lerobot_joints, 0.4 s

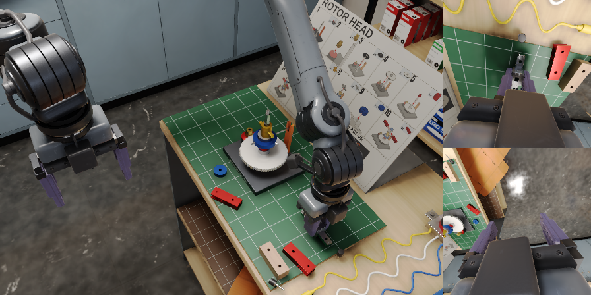R joints -17 7 -18 119 7 -101 12, 313 -168 1127, 0 0 -100, 0 -100 0, 94. L joints 15 0 -6 41 -2 -56 8, 438 215 873, 0 0 -100, 0 -100 0, 24. Torso joints 786. Base. Camera 728 -167 1619, -58 31 -75, 48 88 0
{"right_j1.pos": -16.9, "right_j2.pos": 7.1, "right_j3.pos": -18.0, "right_j4.pos": 119.2, "right_j5.pos": 6.9, "right_j6.pos": -101.1, "right_j7.pos": 12.4, "right_grip.pos": 100, "left_j1.pos": 14.7, "left_j2.pos": -0.3, "left_j3.pos": -6.1, "left_j4.pos": 41.4, "left_j5.pos": -2.0, "left_j6.pos": -55.8, "left_j7.pos": 7.8, "left_grip.pos": 25, "t1.pos": 786.2, "forward.pos": 0.0, "left.pos": 0.0, "turn_left.pos": 0.0}

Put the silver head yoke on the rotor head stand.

{"right_j1.pos": -16.9, "right_j2.pos": 7.1, "right_j3.pos": -18.0, "right_j4.pos": 119.3, "right_j5.pos": 6.9, "right_j6.pos": -101.1, "right_j7.pos": 12.4, "right_grip.pos": 100, "left_j1.pos": 3.2, "left_j2.pos": 0.7, "left_j3.pos": -5.9, "left_j4.pos": 65.1, "left_j5.pos": -2.3, "left_j6.pos": -68.0, "left_j7.pos": 8.2, "left_grip.pos": 0, "t1.pos": 786.2, "forward.pos": 0.0, "left.pos": 0.2, "turn_left.pos": 0.0}
